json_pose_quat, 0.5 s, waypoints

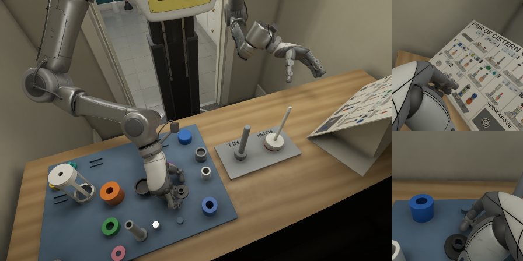R 610 -175 15, 19 44 -88, 91 -41 -1, 31, tips 14 18 123, 16 84 124, 7 47 80, -11 43 71. L 399 361 133, 89 -6 -46, -7 -100 0, 104, tips 9 10 133, 25 -112 135, 6 -113 135, -11 -113 131. Base. Camera 845 -191 600, -59 18 -79, 33 94 -3
{"right": {"position": [0.610, -0.175, 0.015], "rotation": [0.137, -0.813, -0.527, -0.206], "gripper": 0.031, "thumb": [0.014, 0.018, 0.123], "index": [0.016, 0.084, 0.124], "middle": [0.007, 0.047, 0.080], "ring": [-0.011, 0.043, 0.071]}, "left": {"position": [0.399, 0.361, 0.133], "rotation": [0.017, 0.853, -0.031, 0.520], "gripper": 0.104, "thumb": [0.009, 0.010, 0.133], "index": [0.025, -0.112, 0.135], "middle": [0.006, -0.113, 0.135], "ring": [-0.011, -0.113, 0.131]}, "base": [0.000, 0.000, 0.000]}

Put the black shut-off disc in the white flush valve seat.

{"right": {"position": [0.610, -0.176, 0.013], "rotation": [0.135, -0.813, -0.527, -0.206], "gripper": 0.022, "thumb": [0.015, 0.024, 0.122], "index": [0.017, 0.075, 0.124], "middle": [0.006, 0.047, 0.079]}, "left": {"rotation": [0.018, 0.853, -0.030, 0.520], "middle": [0.007, -0.113, 0.135]}}
